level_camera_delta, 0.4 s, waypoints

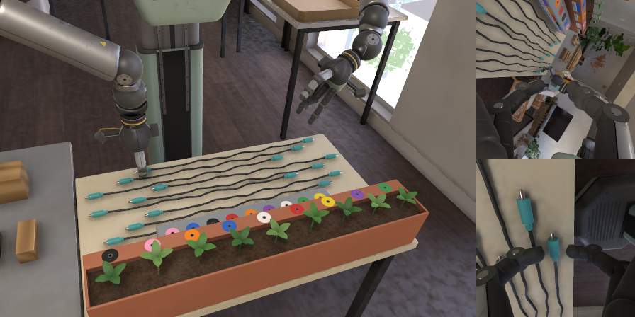R -221 693 766, 0 100 -1, -35 1 94, 24, tips 0 -22 129, 23 103 129, 0 20 130, -23 103 129. L 203 492 833, -72 43 -55, -15 -87 -47, 27, tips 0 23 145, 23 -102 129, 0 -21 146, -23 -102 129. Base. Camera 711, 4 64 77, 100 -7 0

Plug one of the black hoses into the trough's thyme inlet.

R500506500500500500499t500499500i500501500m500500500r500501500 L500500500500500500501t500501499i500500499m500500500r500500499 B500500500
